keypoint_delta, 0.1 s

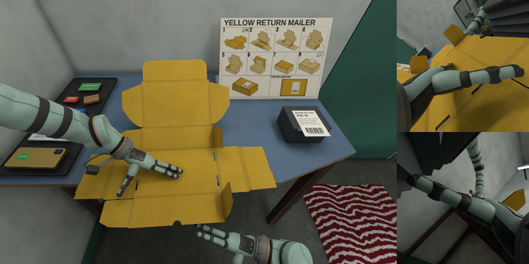R 36 579 119, -74 63 22, -61 -77 18, 81, tips 100 -4 40, 23 120 81, 3 128 87. L -145 504 270, 4 99 -12, -100 4 2, 81, tips 90 13 58, 23 -124 77, 4 -134 78. Base. Head 0 35. Camera 1286, 0 74 67, 100 0 0

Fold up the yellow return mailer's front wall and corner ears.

R475497506489494506499487507t500498499i500500500m500502497 L504507501487496497488505498t500502499i499497495m496517518 B500500500
